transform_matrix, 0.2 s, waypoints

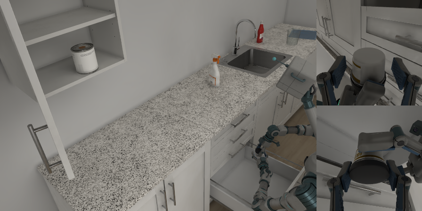R 596 -217 353, 28 25 -93, -66 75 0, 57. L 596 -223 341, 66 -75 1, 75 66 0, 77. Base. Camera -43 1303 1842, 63 -55 -55, -70 -71 -9
right matrix: -0.699 -0.658 0.281 0.596 -0.608 0.753 0.250 -0.217 -0.376 0.004 -0.927 0.353; gripper: 0.057
left matrix: 0.002 0.750 0.662 0.596 -0.007 0.662 -0.750 -0.223 -1.000 -0.003 0.007 0.341; gripper: 0.077
base: 0.000 0.000 0.000

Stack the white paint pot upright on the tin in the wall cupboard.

right matrix: -0.699 -0.658 0.281 0.596 -0.608 0.753 0.250 -0.217 -0.376 0.004 -0.927 0.352; gripper: 0.052
left matrix: 0.002 0.746 0.666 0.597 -0.005 0.666 -0.746 -0.224 -1.000 -0.002 0.005 0.341
base: 0.000 0.001 0.000
